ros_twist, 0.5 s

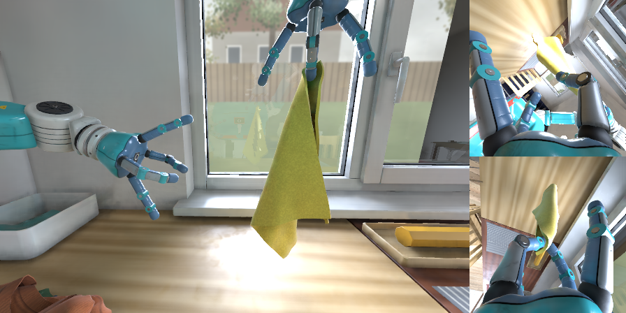R 458 -121 375, -1 0 -100, 91 -41 -1, 0, tips 0 -8 120, 78 0 121, 0 4 119, -75 0 122. L 460 104 214, -2 -92 -38, 100 -2 -2, 38, tips 0 26 123, 96 0 108, 0 -26 123, -96 0 108. Base. Head 0 12. Camera 171 0 305, 98 0 -21, 0 -100 0

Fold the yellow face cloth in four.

right_twist: {linear: {x: 0.012, y: -0.003, z: -0.002}, angular: {x: 0.08, y: 0.03, z: -0.40}}
right_gripper: {position: 0.000}
right_thumb: {thumb_x: 0.000, thumb_y: 0.000, thumb_z: 0.000}
right_index: {index_x: 0.000, index_y: 0.000, index_z: 0.000}
right_middle: {middle_x: 0.000, middle_y: 0.000, middle_z: 0.000}
right_ring: {ring_x: 0.000, ring_y: 0.000, ring_z: 0.000}
left_twist: {linear: {x: -0.005, y: -0.002, z: -0.005}, angular: {x: -0.03, y: -0.01, z: 0.16}}
left_gripper: {position: 0.038}
left_thumb: {thumb_x: 0.000, thumb_y: 0.000, thumb_z: 0.000}
left_index: {index_x: 0.000, index_y: 0.000, index_z: 0.000}
left_middle: {middle_x: 0.000, middle_y: 0.000, middle_z: 0.000}
left_ring: {ring_x: 0.000, ring_y: 0.000, ring_z: 0.000}
cmd_vel: {linear: {x: 0.000, y: 0.000}, angular: {z: 0.000}}
head: {pan: 0.00, tilt: 0.00}
